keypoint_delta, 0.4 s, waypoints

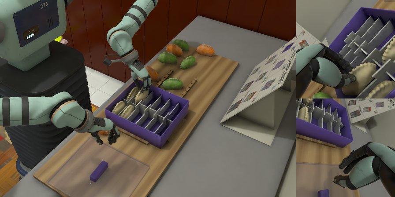R -123 715 576, 0 100 0, 94 0 33, 15, tips 13 26 105, 18 53 106, 3 53 105. L -17 746 850, 5 100 -2, -81 5 58, 2, tips 13 -32 104, 18 -47 105, 4 -46 105. Base. Camera 842, 1 68 73, 100 -1 0

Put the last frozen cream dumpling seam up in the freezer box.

R500500501497500498505500501t500499501i500500500m500500500 L500522500504499497496500502t500497499i500501500m500501500 B501499499
